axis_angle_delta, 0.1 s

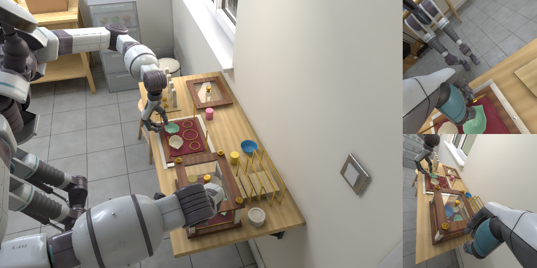R 628 -559 238, 0 -1 -100, 70 71 -1, 17, tips 21 39 153, 34 77 154, 9 77 154. L 579 69 67, 50 -8 -86, 87 7 50, 17, tips 21 -39 153, 33 -77 154, 9 -77 154. Base. Camera 478 -1037 1067, 19 69 -70, 97 -25 1

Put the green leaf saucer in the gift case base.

right position: -0.1 0.0 0.0; gripper: 1.8; thumb: 0.0 0.1 0.0; index: 0.0 -0.1 0.0; middle: 0.0 0.0 0.0
left position: -0.5 -1.2 1.9; rotation: 0.32 0.20 0.93 7.7; gripper: 1.8; thumb: 0.1 0.1 0.0; index: 0.0 0.0 0.0; middle: 0.0 0.0 0.0
base: 0.0 0.0 0.0
